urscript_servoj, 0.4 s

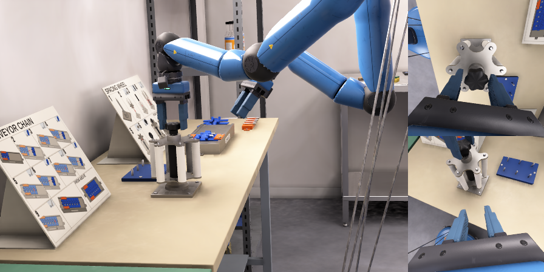R joints 14 -12 136 27 -93 143, 436 -199 208, 54 33 -78, 53 -85 0, 36. L joints -29 46 58 0 -104 -71, 607 -81 194, 0 0 -100, 98 -18 0, 54. Torso joints 796. Base. Camera 145 1691 517, 20 -96 -19, -98 -20 -5
servoj([0.2358, -0.2164, 2.3721, 0.4651, -1.6303, 2.5020]) # right
rq_move(157) # right
servoj([-0.5124, 0.8086, 1.0074, -0.0020, -1.8156, -1.2409]) # left
rq_move(110) # left
set_torso([0.796])
set_base([0.000, 0.000, 0.0000])

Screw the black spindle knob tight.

servoj([-0.5119, 0.8080, 1.0100, -0.0020, -1.8192, -0.3469]) # left
